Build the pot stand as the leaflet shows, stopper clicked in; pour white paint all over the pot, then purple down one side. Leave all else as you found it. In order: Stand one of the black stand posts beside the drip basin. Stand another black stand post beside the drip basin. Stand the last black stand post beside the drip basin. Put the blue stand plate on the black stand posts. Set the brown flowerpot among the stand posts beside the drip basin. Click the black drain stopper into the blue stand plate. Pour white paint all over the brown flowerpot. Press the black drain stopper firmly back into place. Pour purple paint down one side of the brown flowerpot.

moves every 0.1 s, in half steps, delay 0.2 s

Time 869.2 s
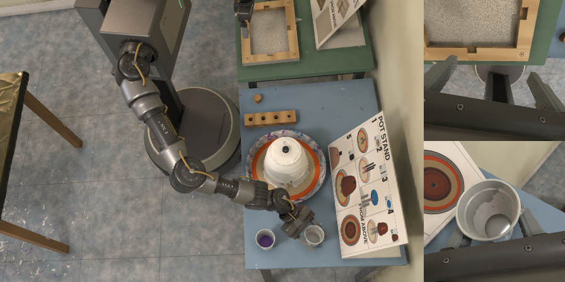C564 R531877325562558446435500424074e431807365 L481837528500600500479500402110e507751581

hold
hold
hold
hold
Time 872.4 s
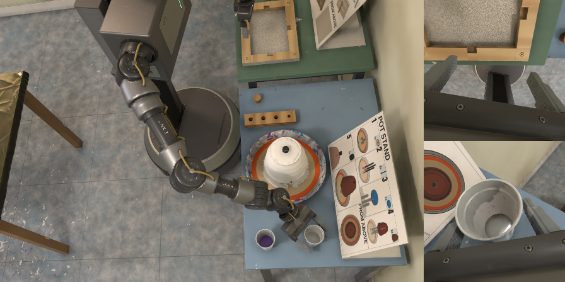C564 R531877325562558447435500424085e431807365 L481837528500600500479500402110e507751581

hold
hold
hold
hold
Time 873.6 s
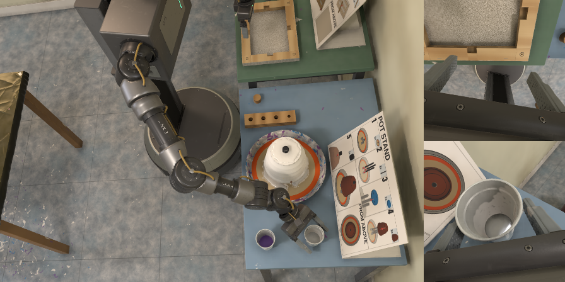C564 R531877325562558447435500424085e431807365 L481837528500600500479500402110e507751581

hold
hold
hold
hold
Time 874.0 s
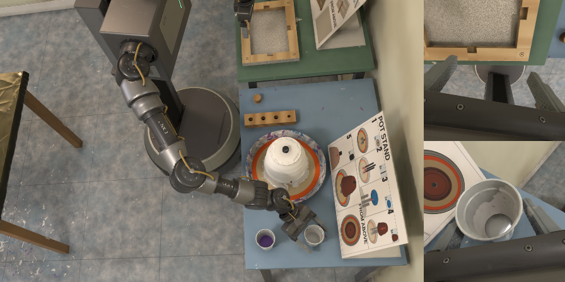C564 R531877325562558447435500424085e431807365 L481837528500600500479500402110e507751581

hold
hold
hold
hold
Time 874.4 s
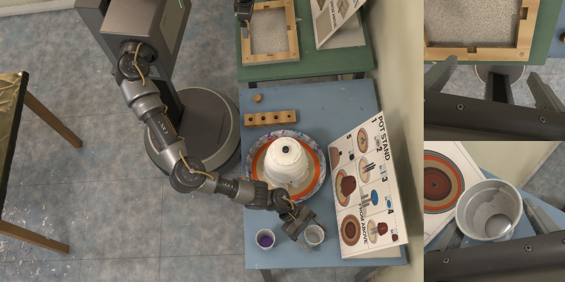C564 R531877325562558447435500424085e431807365 L481837528500600500479500402110e507751581

hold
hold
hold
hold
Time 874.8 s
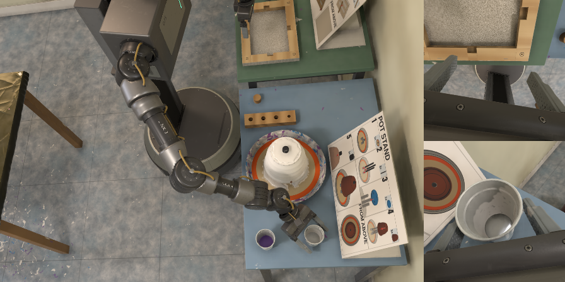C564 R531877325562558447435500424085e431807365 L481837528500600500479500402110e507751581

hold
hold
hold
hold
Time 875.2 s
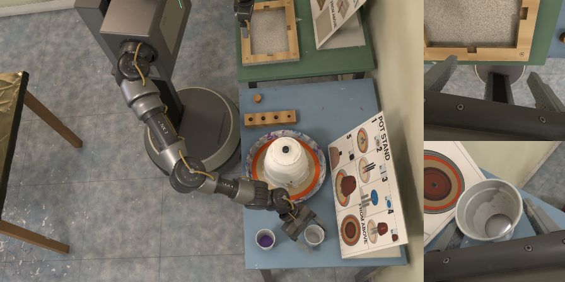C564 R531877325562558447435500424085e431807365 L481837528500600500479500402110e507751581

hold
hold
hold
hold
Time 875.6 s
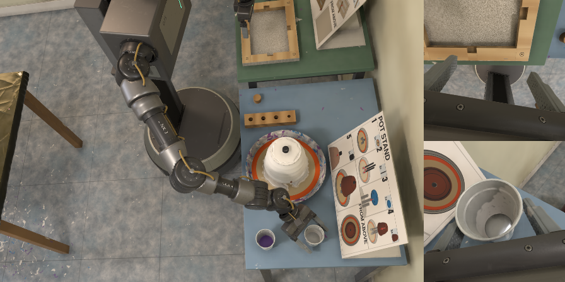C564 R531877325562558447435500424085e431807365 L481837528500600500479500402110e507751581

hold
hold
hold
hold
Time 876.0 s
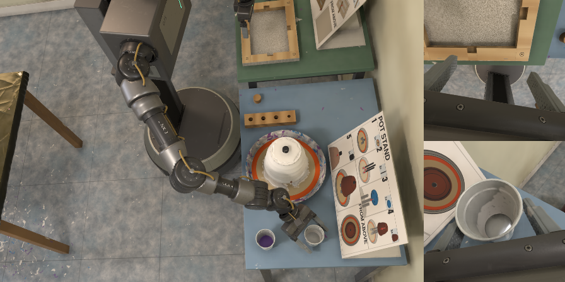C564 R531877325562558447435500424085e431807365 L481837528500600500479500402110e507751581

hold
R493478505
R487458510
R482436514
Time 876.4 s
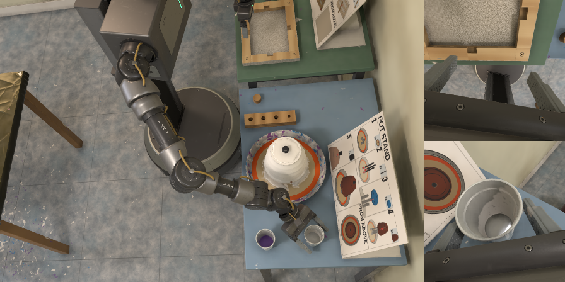C564 R531877325562558447435500424085e430806365 L481837528500600500479500402110e507751581

R477430522501498502495
R468426539504494505500e458446470
R455430555506492509500e451444470
R449434566507490512500e454452476
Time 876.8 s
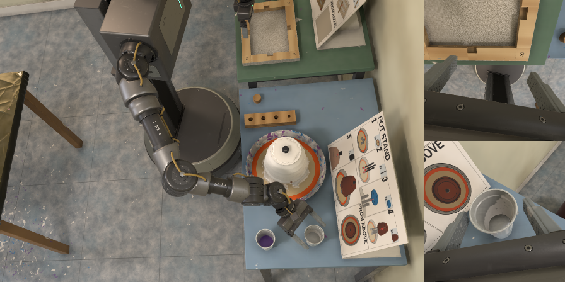C564 R527864329562558447435500424085e422798359 L481837528500600500479500402110e507751581

R446434569508490514495
R449436570510490515500
R450438574510488515495
R455442581510488515500
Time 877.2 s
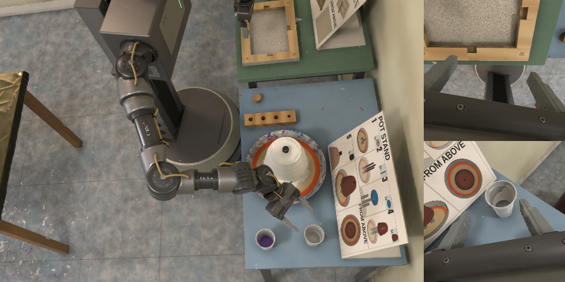C564 R516851342561565454441499419075e414789355 L481837528500600500479500402110e507751581

R459446586510488515495
R472450596511488517500
R480460601509488518495e549460510
R493470606509488518500e564446520 Le501500502
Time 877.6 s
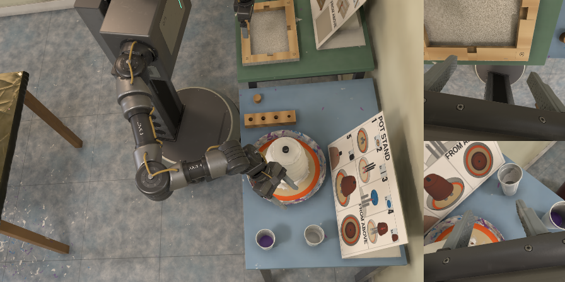C564 R507839358558573464448499415065e414783355 L481837528500600500479500402110e507751581

R503478609509488518495e571432527
R512486611511488517500e576430534
R518494605509490516495e577432540
R519500585507492512500e566444540
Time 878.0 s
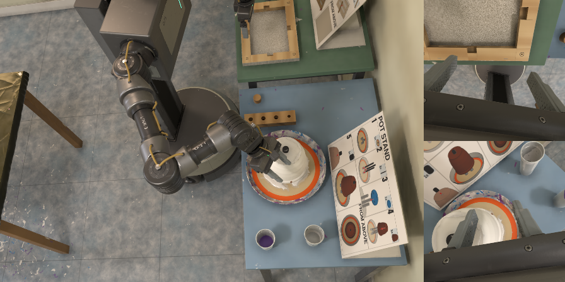C564 R506833379552581474456499410055e427771359 L481837528500600500479500402110e507751581

R515502563506494509496e548454534
R507500534e525474520
R503498512501498502500e509490507
hold
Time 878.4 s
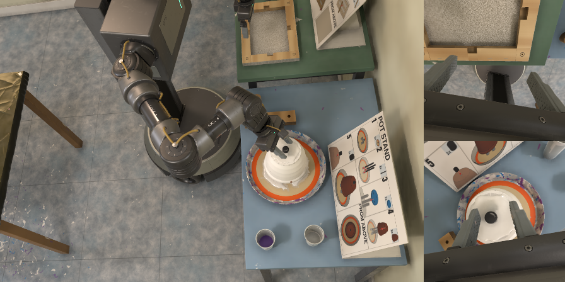C564 R510833395547586480461500408046e437761366 L481837529500600500479500402110e507751581

hold
R500500500
hold
hold
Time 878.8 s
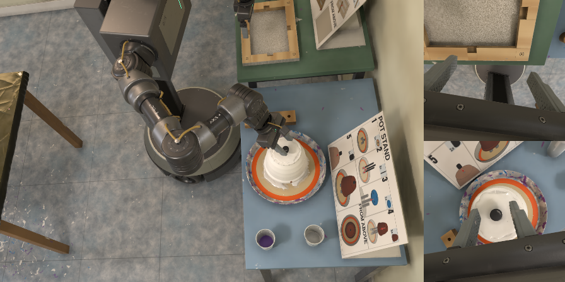C564 R510833395547586480461500408046e437761366 L481837528500600500479500402110e507751581

hold
hold
hold
hold
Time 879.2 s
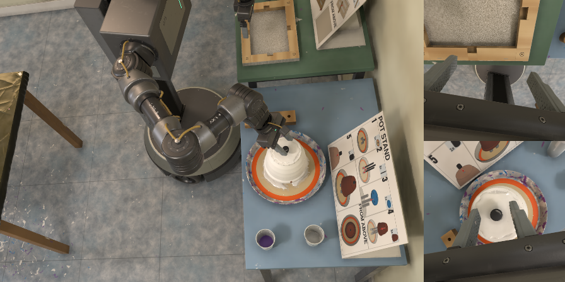C564 R510833395547586480461500408046e437761366 L481837528500600500479500402110e507751581

hold
hold
hold
hold
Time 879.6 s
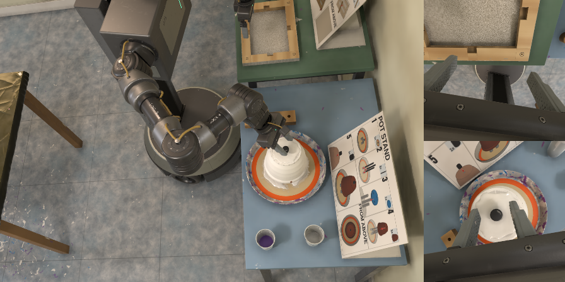C564 R510833395547586480461500408046e437761366 L481837529500600500479500402110e507751581

hold
hold
hold
hold
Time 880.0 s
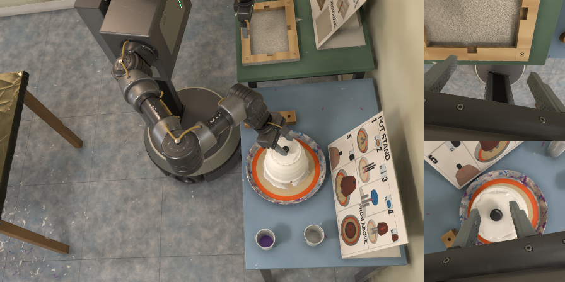C564 R510833395547586480461500408046e437761366 L481837529500600500479500402110e507751581

R501516502500500500491e503500501
R501530502500500500487e503500501
R500536500e505504502
R500530500
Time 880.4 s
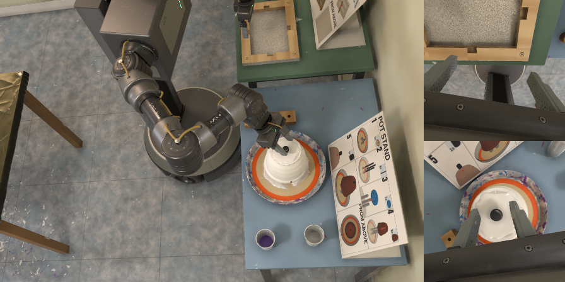C564 R510835395547586480461500408035e438761366 L481837529500600500479500402110e507751581

R498518501
hold
hold
R500500500500500500467
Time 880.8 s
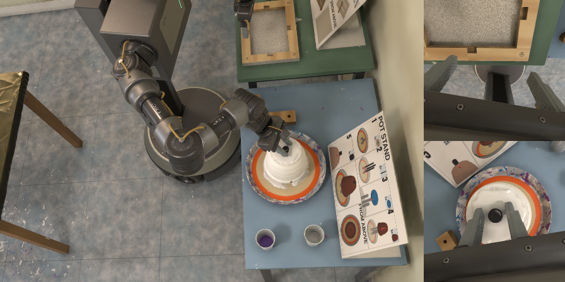C564 R510840395547586480461500408033e438763367 L481837528500600500479500402110e507751581

R500500500
hold
hold
hold
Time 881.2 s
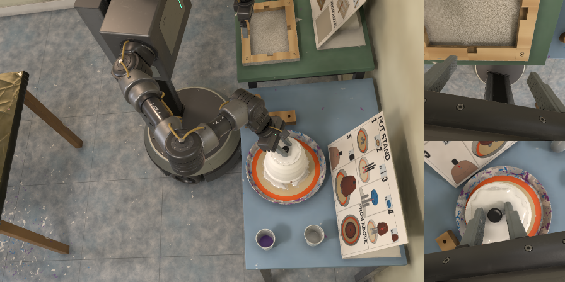C564 R510840395547586480461500408021e438763366 L481837529500600500479500402110e507751581

hold
hold
hold
hold
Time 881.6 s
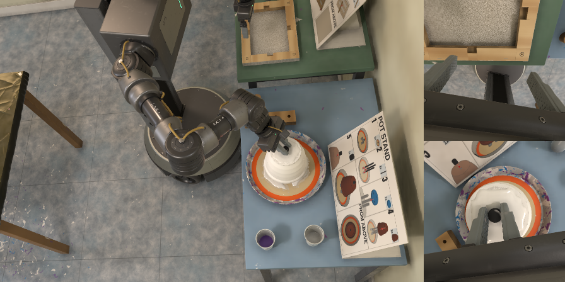C564 R510840395547586480461500408020e438763366 L481837529500600500479500402110e507751581

hold
hold
hold
hold
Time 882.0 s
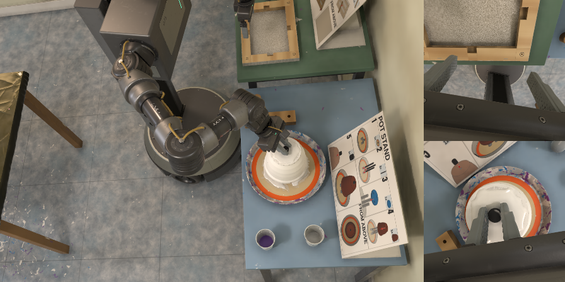C564 R510840395547586480461500408020e438763366 L481837528500600500479500402110e507751581

hold
R500494500
R500490500
R497486503496500491500
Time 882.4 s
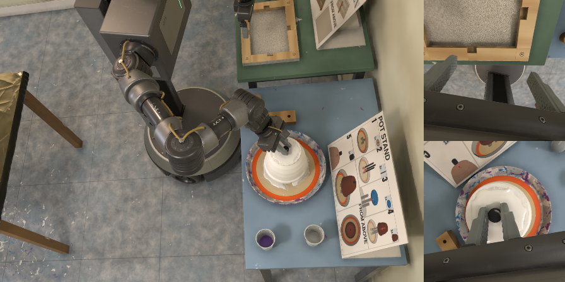C564 R510840395547586480461500408020e438763366 L481837528500600500479500402110e507751581

R491488504493500481500
R483488507489500472500
R480486508487500467500
R474482510484500465500e503494503
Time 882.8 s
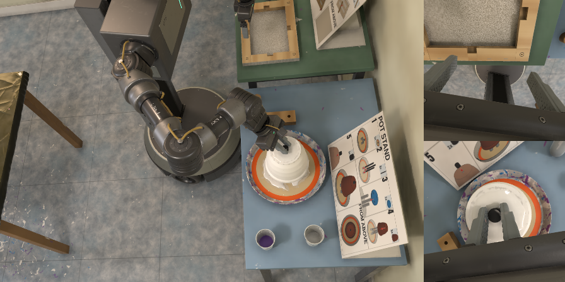C564 R509838396554581477461500408020e436763365 L481837529500600500479500402110e507751581

R471478514484500465500e519476516
R470476516487500468500e542460535
R474480515490500476500e560450553
R484486509494500485500
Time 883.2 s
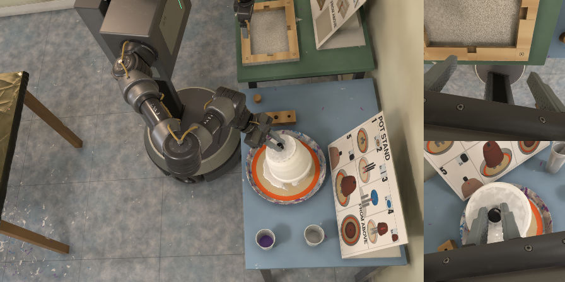C564 R503834398572563470461500408020e439760368 L481837528500600500479500402110e507751581

R494494502496500495500
hold
hold
hold
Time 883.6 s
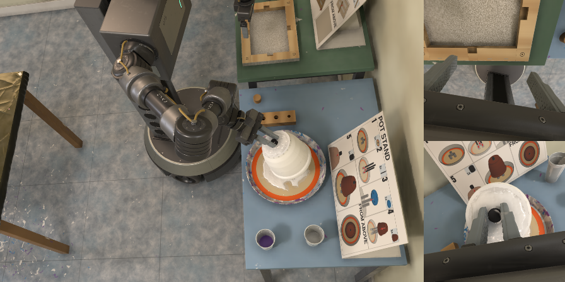C564 R500832400577555468461500408020e446755374 L481837529500600500479500402110e507751581

R500498500
hold
hold
hold
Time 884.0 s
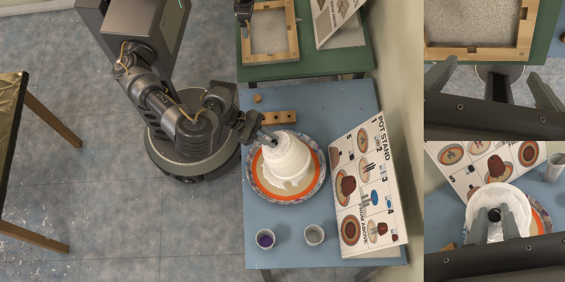C564 R500832399577555468461500408020e446755374 L481837529500600500479500402110e507751581

hold
hold
hold
hold
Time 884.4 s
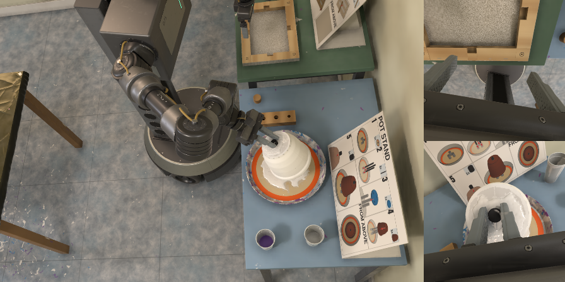C564 R500832399577555468461500408020e446755374 L481837528500600500479500402110e507751581

hold
hold
hold
hold
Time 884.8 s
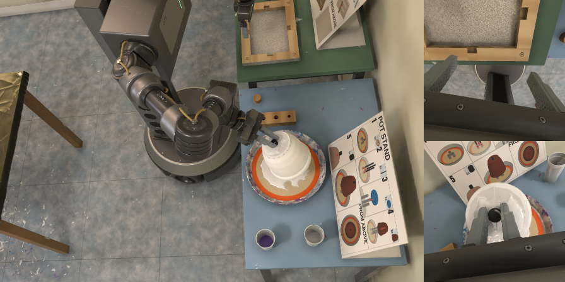C564 R500832399577555468461500408020e446755374 L481837528500600500479500402110e507751581

hold
hold
hold
hold
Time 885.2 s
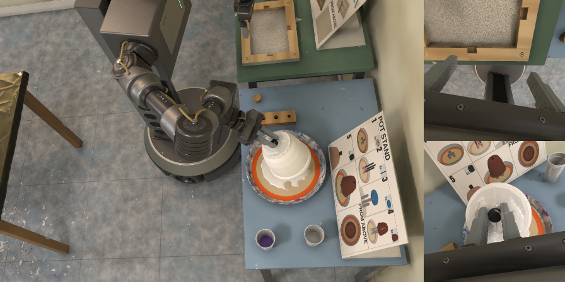C564 R500832399577555468461500408020e446755374 L481837528500600500479500402110e507751581

hold
hold
hold
hold
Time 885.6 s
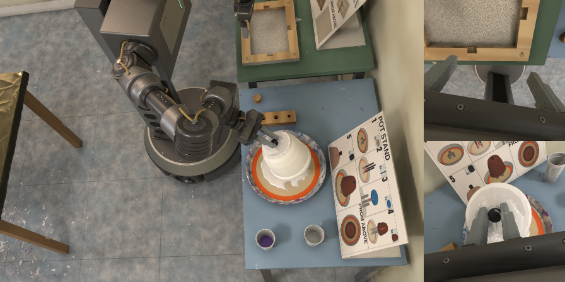C564 R500832399577555468461500408020e446755374 L481837528500600500479500402110e507751581

hold
hold
hold
hold
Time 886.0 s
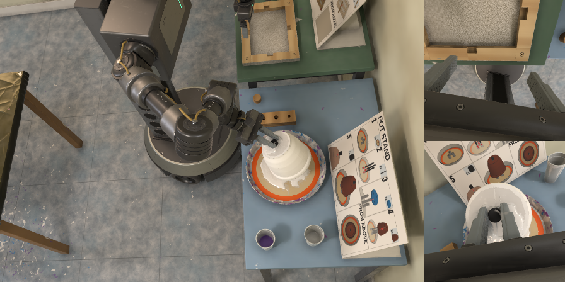C564 R500832399577555468461500408020e446755374 L481837528500600500479500402110e507751581

hold
hold
hold
hold
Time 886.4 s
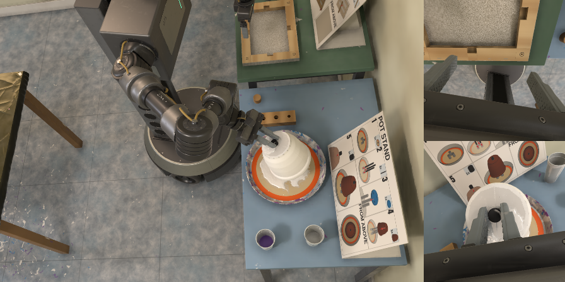C564 R500832399577555468461500408020e446755374 L481837528500600500479500402110e507751581

hold
hold
hold
hold
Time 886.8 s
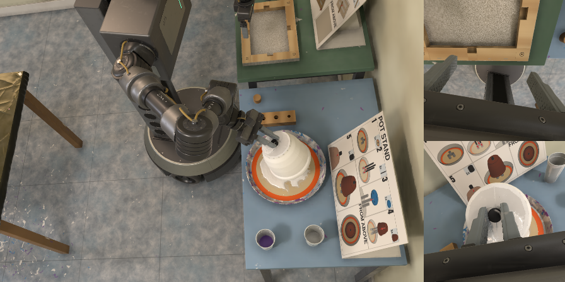C564 R500832399577555468461500408020e446755374 L481837528500600500479500402110e507751581

hold
hold
hold
hold
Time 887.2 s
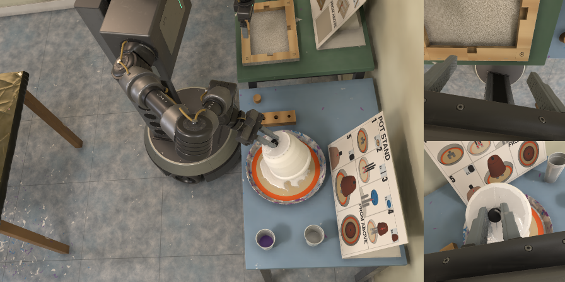C564 R500832399577555468461500408020e446755374 L481837528500600500479500402110e507751581

hold
hold
hold
hold
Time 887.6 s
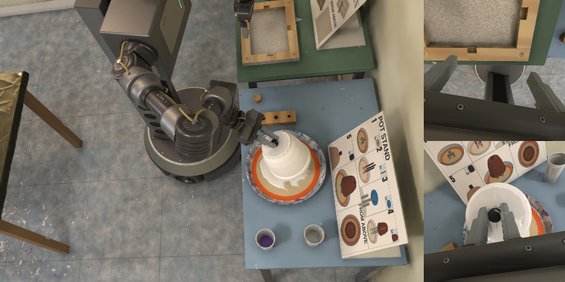C564 R500832399577555468461500408020e446755374 L481837528500600500479500402110e507751581

hold
hold
hold
hold
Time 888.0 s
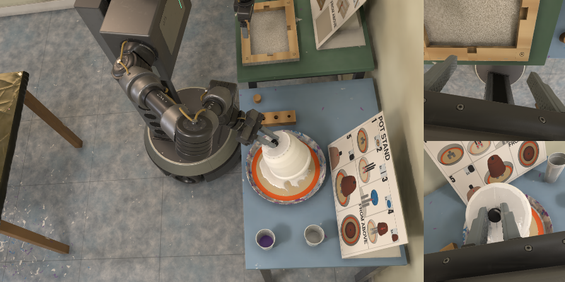C564 R500832399577555468461500408020e446755374 L481837528500600500479500402110e507751581

hold
hold
hold
hold
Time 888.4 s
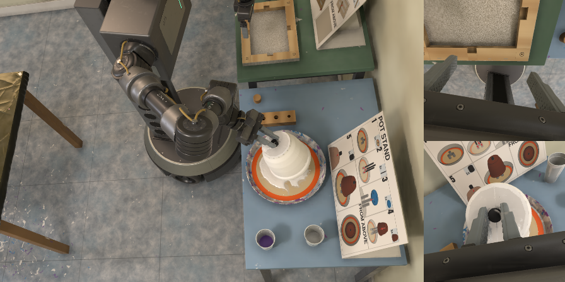C564 R500832399577555468461500408020e446755374 L481837528500600500479500402110e507751581

hold
hold
hold
hold
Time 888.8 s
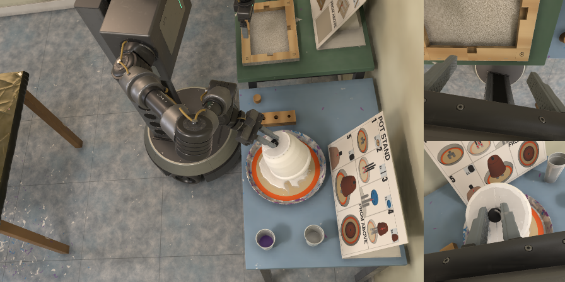C564 R500832399577555468461500408020e446755374 L481837528500600500479500402110e507751581

hold
hold
hold
hold
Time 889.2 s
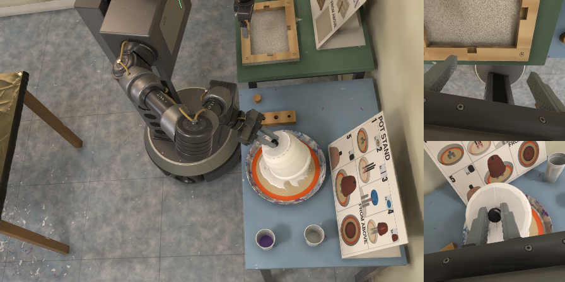C564 R500832399577555468461500408020e446755374 L481837528500600500479500402110e507751581

hold
hold
hold
hold
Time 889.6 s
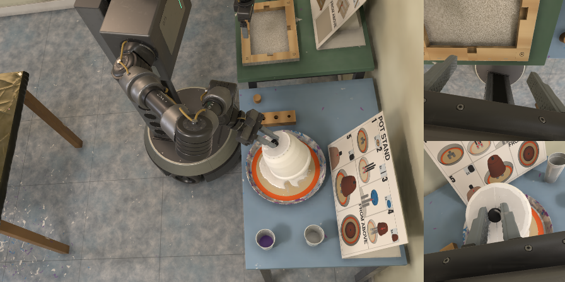C564 R500832399577555468461500408020e446755374 L481837528500600500479500402110e507751581

hold
hold
hold
hold
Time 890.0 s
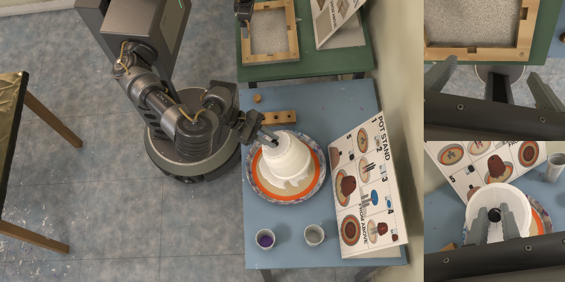C564 R500832399577555468461500408020e446755374 L481837528500600500479500402110e507751581

hold
hold
hold
hold
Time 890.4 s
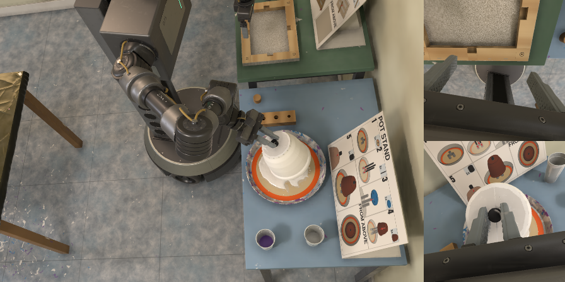C564 R500832399577555468461500408020e446755374 L481837528500600500479500402110e507751581

hold
hold
hold
hold
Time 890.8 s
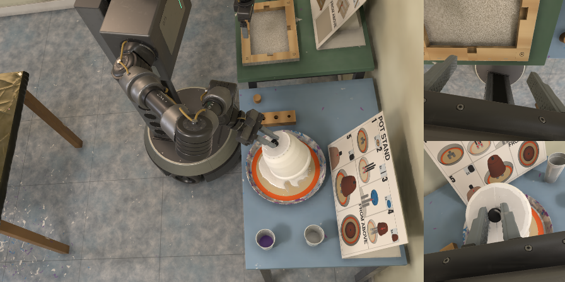C564 R500832399577555468461500408020e446755374 L481837528500600500479500402110e507751581

hold
hold
hold
hold
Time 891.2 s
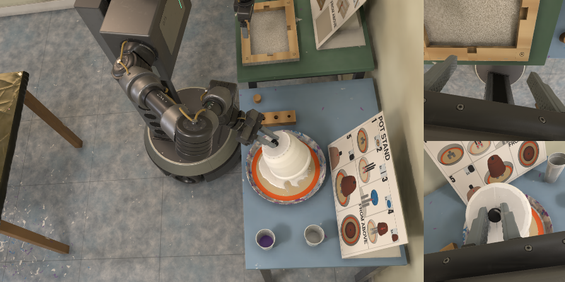C564 R500832399577555468461500408020e446755374 L481837528500600500479500402110e507751581

hold
hold
hold
hold
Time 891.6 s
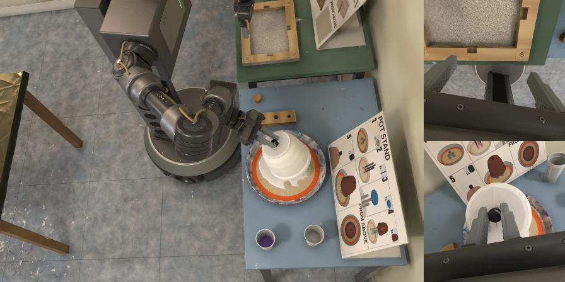C564 R500832399577555468461500408020e446755374 L481837528500600500479500402110e507751581

hold
hold
hold
hold
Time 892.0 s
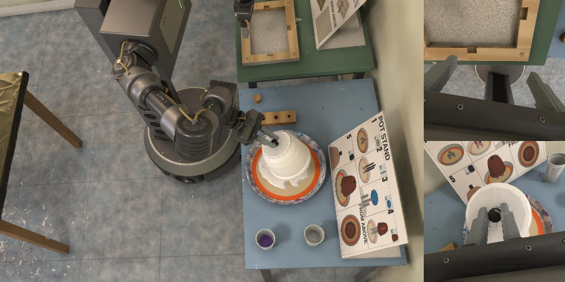C564 R500832399577555468461500408020e446755374 L481837528500600500479500402110e507751581

hold
hold
hold
hold
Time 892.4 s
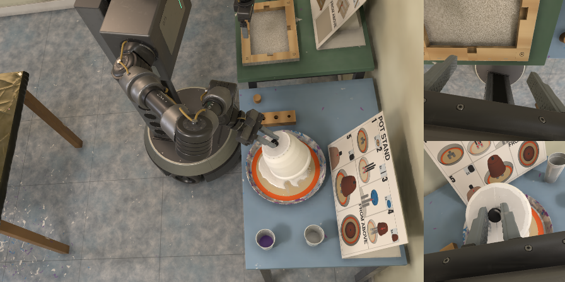C564 R500832399577555468461500408020e446755374 L481837528500600500479500402110e507751581

hold
hold
hold
hold
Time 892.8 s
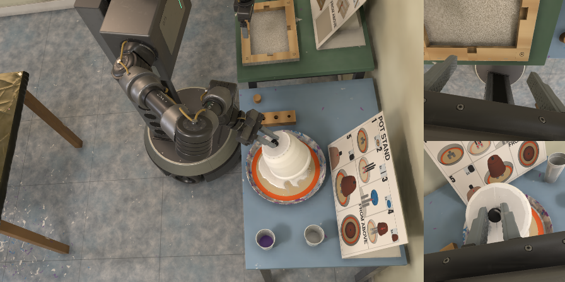C564 R500832399577555468461500408020e446755374 L481837528500600500479500402110e507751581

hold
hold
hold
hold
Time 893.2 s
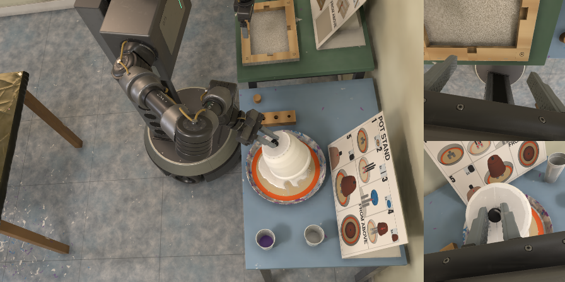C564 R500832399577555468461500408020e446755374 L481837528500600500479500402110e507751581

hold
R499500498504500499500
R498500494507498497500
R495500493509498496500
